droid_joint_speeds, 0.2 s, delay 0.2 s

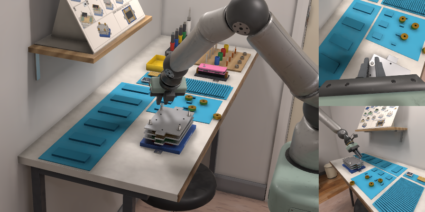R joints -43 41 -57 120 12 13 49, 547 -134 97, 32 -51 -80, -86 -51 -2, 14. Torso joints 536. Camera 67 1387 839, 28 -86 -43, -94 -33 5

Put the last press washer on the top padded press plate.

[0.06, 0.06, 0.09, 0.01, 0.03, -0.09, 0.01, 0.89, 0.000]
